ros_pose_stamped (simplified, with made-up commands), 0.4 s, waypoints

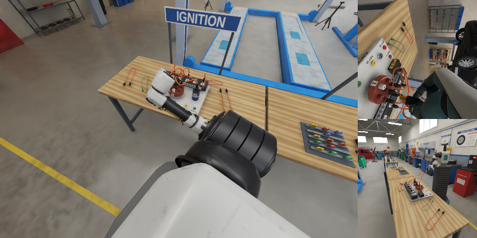R 427 -475 294, -1 -77 -64, 100 -1 0, 4, tips 15 33 124, 16 58 126, 7 45 62, -10 43 56, -22 42 51. Base. Head -52 55. Camera 35 -62 736, 35 -45 -82, -79 -61 0
pose: {position: {x: 0.4268, y: -0.4746, z: 0.2936}, orientation: {x: 0.643, y: 0.639, z: -0.301, w: 0.298}}
gripper: {position: 0.0036}
thumb: {thumb_x: 0.0146, thumb_y: 0.0332, thumb_z: 0.1242}
index: {index_x: 0.0157, index_y: 0.0582, index_z: 0.1256}
middle: {middle_x: 0.0068, middle_y: 0.0452, middle_z: 0.0622}
ring: {ring_x: -0.0104, ring_y: 0.0428, ring_z: 0.0562}
little: {little_x: -0.0222, little_y: 0.0417, little_z: 0.0509}
base: {forward: 0.0000, left: 0.0000, turn_left: 0.000}
head: {pan: -0.913, tilt: 0.961}

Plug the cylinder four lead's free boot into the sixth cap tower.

pose: {position: {x: 0.4373, y: -0.4954, z: 0.2140}, orientation: {x: 0.643, y: 0.638, z: -0.301, w: 0.299}}
gripper: {position: 0.0000}
thumb: {thumb_x: 0.0184, thumb_y: 0.0614, thumb_z: 0.1126}
index: {index_x: 0.0213, index_y: 0.0297, index_z: 0.1119}
middle: {middle_x: 0.0067, middle_y: 0.0453, middle_z: 0.0622}
ring: {ring_x: -0.0105, ring_y: 0.0430, ring_z: 0.0561}
little: {little_x: -0.0217, little_y: 0.0418, little_z: 0.0511}
base: {forward: -0.0002, left: 0.0002, turn_left: 0.000}
